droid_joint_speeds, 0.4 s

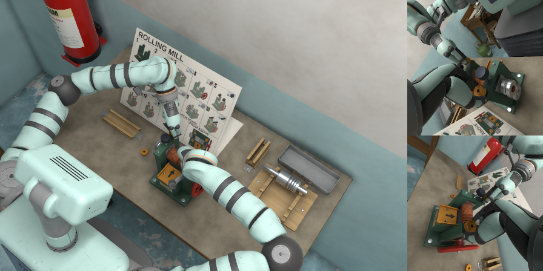R joints 101 67 -74 126 103 -63 48, 432 -58 192, -1 0 -100, 56 83 0, 17, tips 13 19 104, 13 60 105, 5 36 62. L joints 93 44 -60 79 154 -103 -32, 504 47 192, 0 0 -100, 51 86 0, 17, tips 13 -19 104, 13 -60 105, 5 -36 63. Torso joints 199. Base. Camera 16 -444 1335, 40 31 -86, 60 -80 -1

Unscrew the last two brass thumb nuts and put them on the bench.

[0.00, 0.00, 0.00, 0.00, 0.00, 0.00, 0.00, 0.86, 0.001, 0.004, 0.000, 0.000, -0.008, 0.000, 0.000, 0.000, 0.000, 0.00, 0.00, 0.00, 0.00, 0.00, 0.00, 0.00, 0.87, 0.000, -0.005, 0.000, 0.001, 0.018, 0.000, 0.000, 0.000, 0.000, 0.000, 0.000, 0.000, 0.000]
